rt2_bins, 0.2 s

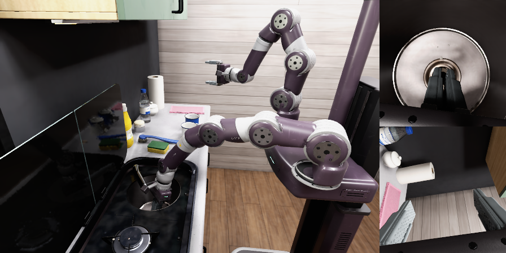R 398 -450 1249, 79 -61 -8, 6 -6 100, 94. L 591 61 758, 24 18 -95, 62 -79 0, 8. Camera 379 752 1504, 9 -90 -43, -99 -10 1

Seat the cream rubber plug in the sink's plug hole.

0 128 128 128 128 128 128 0 128 128 125 128 128 128 255
